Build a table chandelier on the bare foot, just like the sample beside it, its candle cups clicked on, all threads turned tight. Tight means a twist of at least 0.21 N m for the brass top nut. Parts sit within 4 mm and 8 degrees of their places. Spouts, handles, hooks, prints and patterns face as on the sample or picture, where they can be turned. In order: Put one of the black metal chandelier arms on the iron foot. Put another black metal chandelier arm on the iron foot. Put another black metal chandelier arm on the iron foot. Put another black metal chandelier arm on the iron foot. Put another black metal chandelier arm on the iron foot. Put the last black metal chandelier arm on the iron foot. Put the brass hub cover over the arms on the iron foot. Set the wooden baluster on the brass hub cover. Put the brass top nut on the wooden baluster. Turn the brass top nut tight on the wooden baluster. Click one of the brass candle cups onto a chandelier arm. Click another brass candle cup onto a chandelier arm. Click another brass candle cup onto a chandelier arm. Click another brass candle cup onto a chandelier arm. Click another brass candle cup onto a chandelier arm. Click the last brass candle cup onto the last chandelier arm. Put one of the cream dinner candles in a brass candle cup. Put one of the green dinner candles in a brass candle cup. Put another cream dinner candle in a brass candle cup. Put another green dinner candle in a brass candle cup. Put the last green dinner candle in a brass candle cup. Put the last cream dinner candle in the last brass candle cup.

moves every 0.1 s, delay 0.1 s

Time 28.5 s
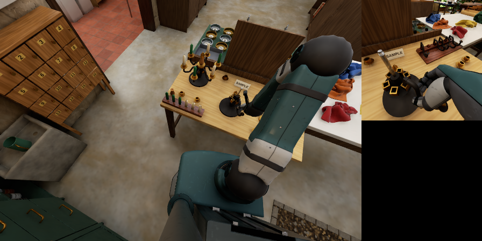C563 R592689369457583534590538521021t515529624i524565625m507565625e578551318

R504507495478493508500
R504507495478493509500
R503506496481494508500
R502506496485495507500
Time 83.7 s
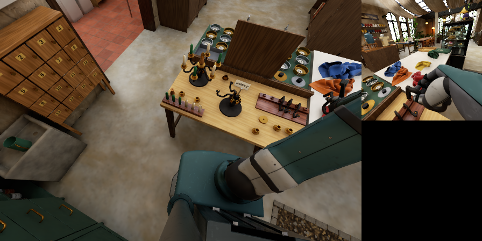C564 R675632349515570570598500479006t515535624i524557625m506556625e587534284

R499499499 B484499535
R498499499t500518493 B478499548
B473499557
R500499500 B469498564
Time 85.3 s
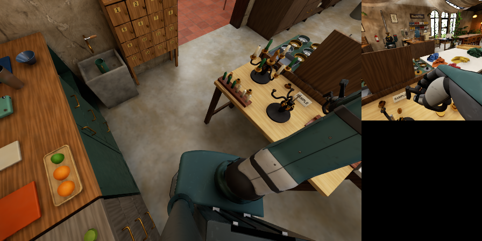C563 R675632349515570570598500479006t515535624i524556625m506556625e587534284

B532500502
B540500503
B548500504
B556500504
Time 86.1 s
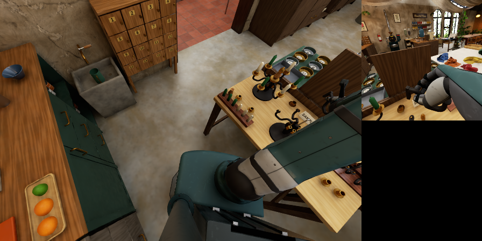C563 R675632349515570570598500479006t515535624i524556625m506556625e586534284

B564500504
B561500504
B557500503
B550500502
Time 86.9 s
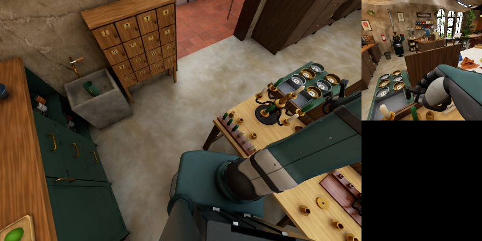C564 R675632348515570570598500479006t515535624i524556625m507556625e586534282

B504500498
B497500490
B493500477
B490500464
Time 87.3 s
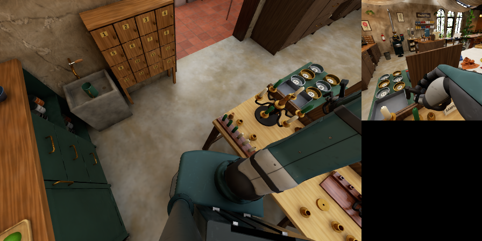C564 R675632349515570570598500479006t515535624i524556625m507556626e587534284

R501500499 B487501453
R501500499500500500500 B483501444
B481501436
R500499498 B479501430
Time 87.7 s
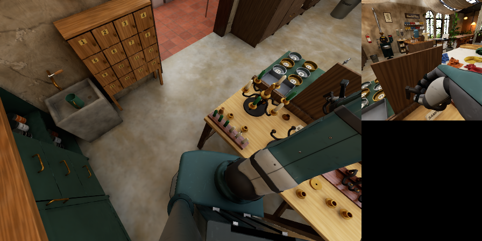C563 R676632348515570570598500479006t515535624i524556625m507556626e587534284

Rt502518494m498488494 B478502426
B478502424
B478502424
B478502427
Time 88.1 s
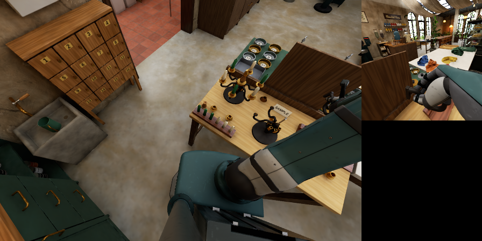C563 R676632348515570570598500479006t515534624i524556625m507556625e586534284

B479502431
B480501437
B483501445
B486501453
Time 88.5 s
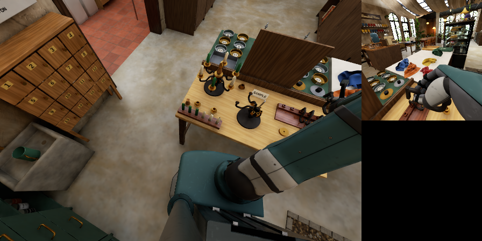C563 R676632348515570570598500479006t515534624i524556625m507556625e586534284

R500500501 B490501464
R499500501 B493501477
B497500490
R499500501
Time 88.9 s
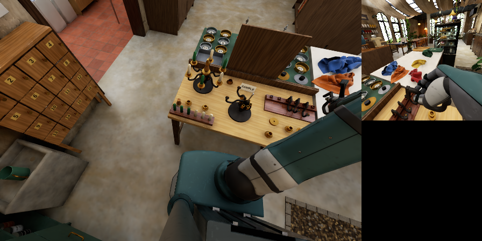C563 R675632349515570570598500479006t515534624i524556625m507556625e586534284

R500500501
hold
hold
hold
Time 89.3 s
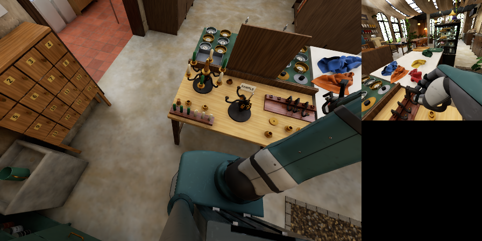C563 R675632349515570570598500479006t515534624i524556625m507556625e586534284

hold
R495503501500499500500
R488506502
R478512505500497500500
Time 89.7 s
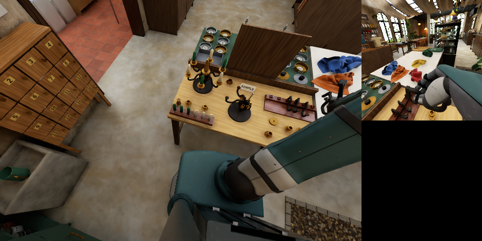C563 R673633349514570570598500480006t515534624i524556625m507556625e586534284

R469517508500495500500
R461522509500494500500
R456524511500493500500
R454525511500493501500
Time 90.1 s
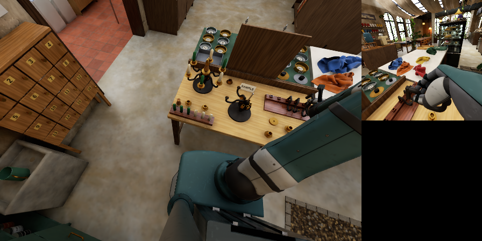C563 R656643352508570571599500488006t515534624i524556625m507556625e584535287

R454525512500492501500
R453526512500492500500
R453526512500491500500
R453525512500491500500
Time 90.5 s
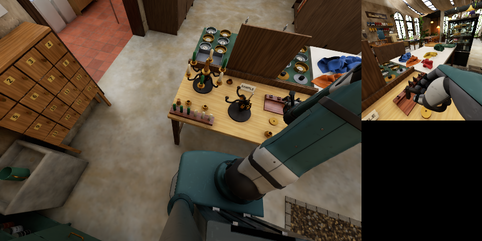C563 R636654357500570571600500500006t515534624i524556625m507556625e584537294

R453526512500491501500
R454528512500490501500
R457529511500490500500
R465531509500492500500
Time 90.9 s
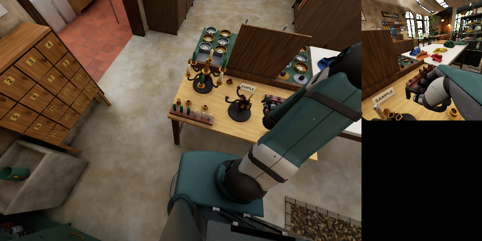C563 R619664360491570571599500513006t515534624i524556625m507556625e584542303

R474531507500494501500
R485524504
R494515502
R498508500500499500500i498493497m499488493
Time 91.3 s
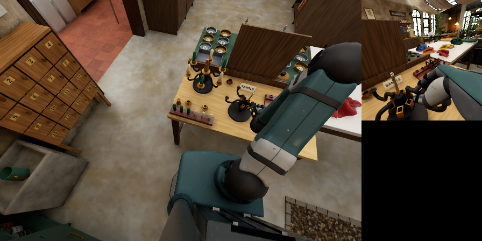C563 R609677363485570570598501520006t515534624i524556625m507556625e587554315

hold
hold
R500499500
hold
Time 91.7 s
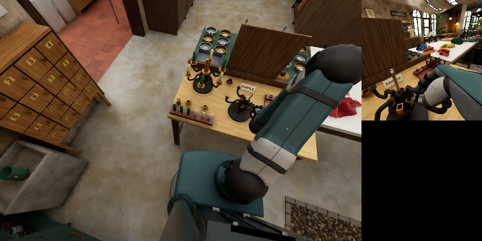C563 R609677363485570570598501520006t516534624i523556625m507555625e587555316

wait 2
R500500500
R500500500499499498500
R499500501499497497500
R499501501499497496500
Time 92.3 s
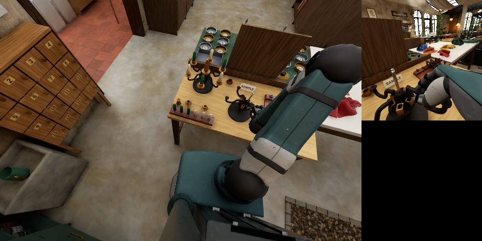C563 R609677363486571569598498522006t516534624i523556625m507555625e587555316

R499501501499497497500
R499500501499498498500
hold
hold
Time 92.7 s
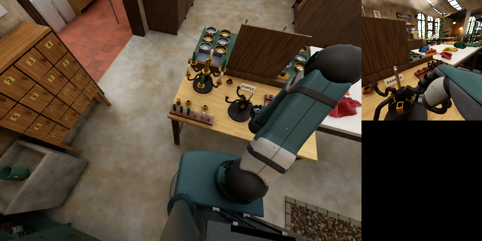C563 R608678363486573567597495525006t516534624i523556625m507555625e587555316

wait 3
R500501499500499499500
R500502499500499498500
R500504499
R500504500
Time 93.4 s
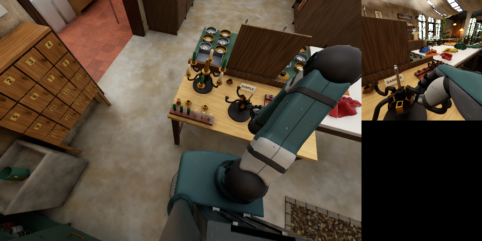C563 R608679363487573567596494526006t516534624i523556625m507555625e588556317

R500502500
Rt500519493i500494498
hold
hold
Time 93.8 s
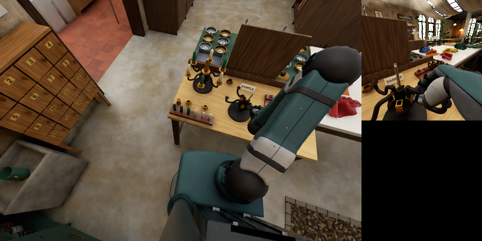C563 R608679363487573567596494526006t516534624i524556625m507555625e588557317

hold
R500505500
R500511500
R500513500
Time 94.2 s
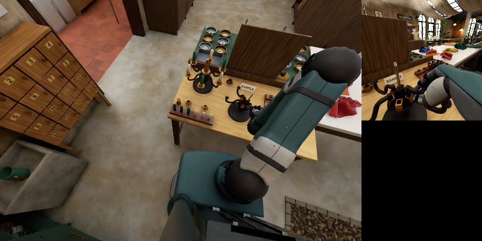C563 R608681363487573567596493526006t516534624i524556625m508555625e588558318

R499511500
R499506499
R500502499
hold
